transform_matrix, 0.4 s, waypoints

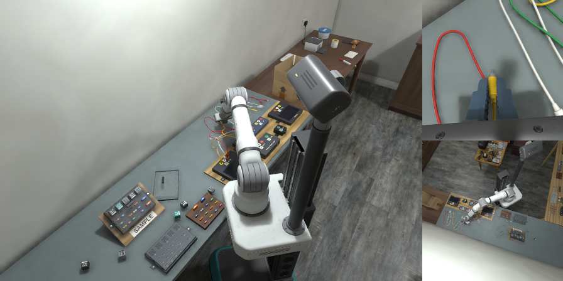R 50 -778 37, 10 -59 -80, -99 -15 -1, 9. Base. Camera 314 731 1279, -9 -73 -68, -99 16 -4
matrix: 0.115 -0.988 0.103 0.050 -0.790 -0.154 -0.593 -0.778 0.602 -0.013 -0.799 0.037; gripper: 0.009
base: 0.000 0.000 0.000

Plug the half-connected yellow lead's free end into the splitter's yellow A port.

matrix: -0.288 -0.903 0.319 0.021 -0.840 0.078 -0.537 -0.750 0.460 -0.423 -0.781 0.168; gripper: 0.000
